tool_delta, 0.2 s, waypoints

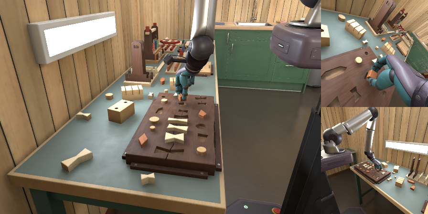R 84 353 840, 0 100 0, -25 0 97, 22, tips 15 29 124, 23 65 125, 6 66 125, -10 43 56, -22 42 51. Base. Camera 429, 0 43 90, 100 1 0

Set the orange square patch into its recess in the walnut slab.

R500500506501500499486t501509498i500496499m500496499r500500500l501499501 B499500500
